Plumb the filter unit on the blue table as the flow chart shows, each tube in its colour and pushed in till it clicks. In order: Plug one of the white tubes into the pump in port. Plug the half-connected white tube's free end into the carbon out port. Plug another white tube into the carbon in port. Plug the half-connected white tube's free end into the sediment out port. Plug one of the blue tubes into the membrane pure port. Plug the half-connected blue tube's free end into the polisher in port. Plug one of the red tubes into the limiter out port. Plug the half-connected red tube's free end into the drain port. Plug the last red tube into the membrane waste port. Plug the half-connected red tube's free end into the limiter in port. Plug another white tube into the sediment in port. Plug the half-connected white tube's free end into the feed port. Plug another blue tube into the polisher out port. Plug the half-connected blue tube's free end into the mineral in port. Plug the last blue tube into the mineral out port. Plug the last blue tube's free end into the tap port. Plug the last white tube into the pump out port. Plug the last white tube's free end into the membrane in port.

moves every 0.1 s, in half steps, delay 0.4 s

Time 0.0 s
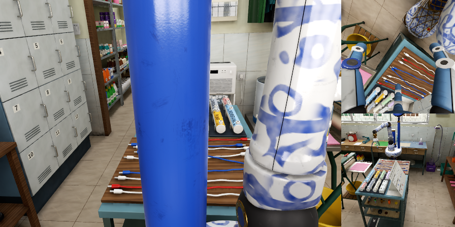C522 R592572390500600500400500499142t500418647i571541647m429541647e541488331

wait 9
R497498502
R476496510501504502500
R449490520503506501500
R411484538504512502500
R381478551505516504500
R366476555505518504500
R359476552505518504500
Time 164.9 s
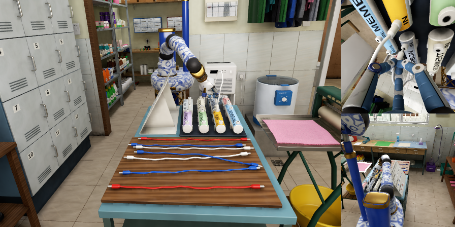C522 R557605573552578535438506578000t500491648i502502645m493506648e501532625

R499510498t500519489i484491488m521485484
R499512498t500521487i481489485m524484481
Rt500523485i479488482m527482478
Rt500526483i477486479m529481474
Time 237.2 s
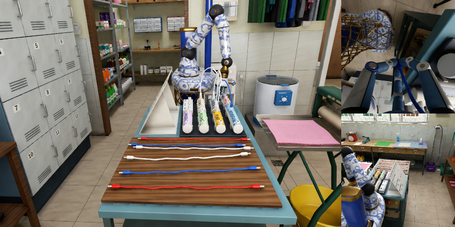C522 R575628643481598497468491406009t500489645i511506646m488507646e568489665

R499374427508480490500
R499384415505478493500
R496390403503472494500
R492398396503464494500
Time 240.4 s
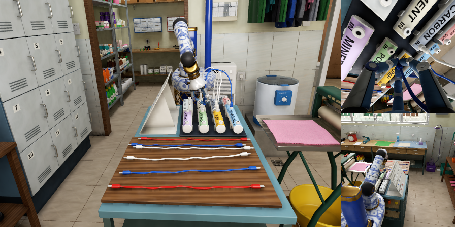C522 R539608560535594506593465509009t500489645i511506646m488507646e512510628

R507510496
R506510494
R502508499
R500508500t500517490m529487479
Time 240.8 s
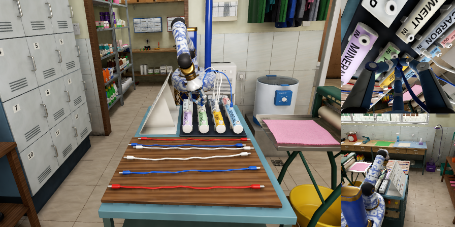C522 R536609562536593506593464509009t500489645i511506646m488507646e510510628

R500506500
hold
hold
R500506500
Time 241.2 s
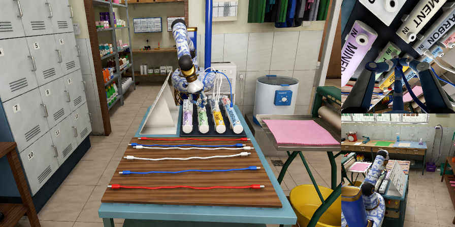C522 R537612561535593506593464509009t500490645i511506646m488507646e510511627

R500510500
R500516500
R500516500
R501516502
R503520501
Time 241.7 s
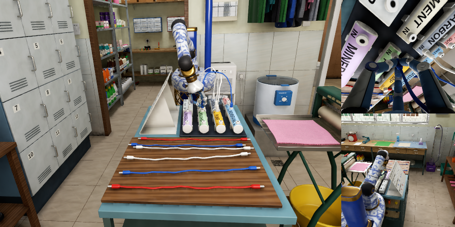C522 R537612561536593506593464509009t500490645i511506646m488507646e510512627

R502522499502500499500
R502524499t500515491i470488479
R503520501t500518489i473484480m525484481
R503520501
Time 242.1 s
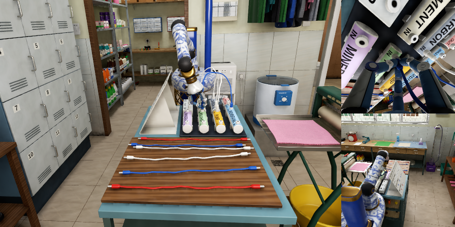C522 R537614561536593505593464509008t500490645i511507646m488508645e510512626

R502500499
hold
hold
hold
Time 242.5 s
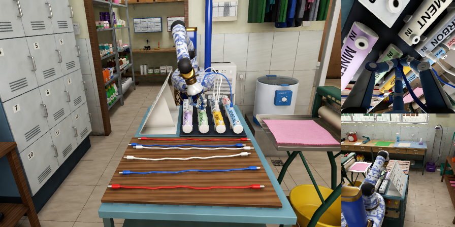C522 R537615561536593505593463509008t500491644i511507646m488508645e509514626

hold
hold
R503504501t500512493i482491489m516490490
R503506501t500502499i497498499m503498499
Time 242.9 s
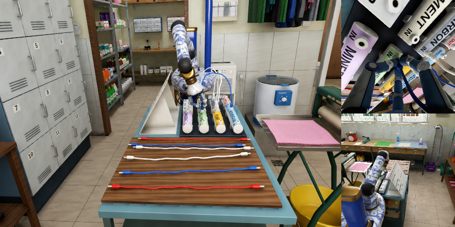C522 R537615561536593506593463509008t500490645i511506646m488507645e509513626

Rt500499500i501500500m499500500
Rt500499500i501501500m499501500
Rt500498500i501501500m499501500
Rt500498500i501501500m499501500
Rt500494500i504503500m496503500
Rt500492501i504503500m495502500
Rt500492501m497501501
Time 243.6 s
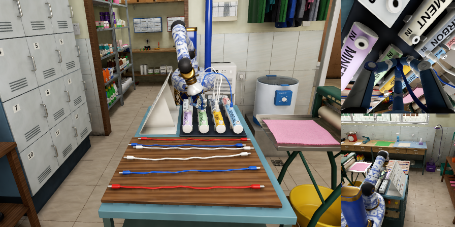C522 R537615561536593506593464509012t500488645i513506646m486508646e509513626

Rt500497501
R497494499
R496488500
R487470498
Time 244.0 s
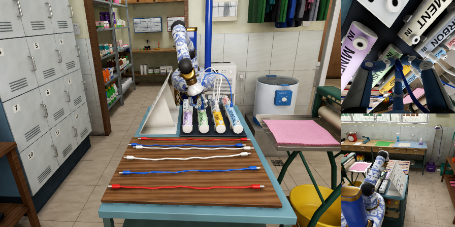C522 R537615561536593506593464509021t500482645i516509646m483510646e509514626

R477450497i500501500
R460424495
R446408495
R437394500501502502500
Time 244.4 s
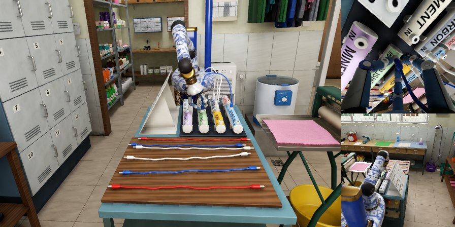C522 R537614561536593506593464509025t500479646i518510646m482510647e509513626

R441386506500506504500
R465378523502516511500
R494380534501530513500t500502500i498499500m502499500
R524394521500548504500t500503499i497498498m504498498
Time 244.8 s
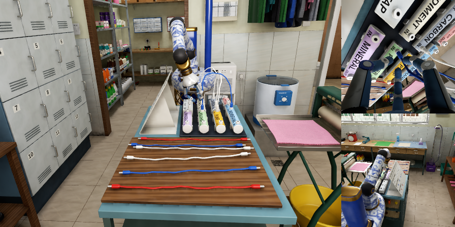C522 R529600560536593506593464509026t500479646i518511646m482510647e507508631

R543414494498562492500t500509496i489493494m512493494
R551440468496568481500t500502499i498498499m503499499
R550460455495568475500t500505498i493496497m507496497
R549466453494568474500t500496503i505503504m494503504
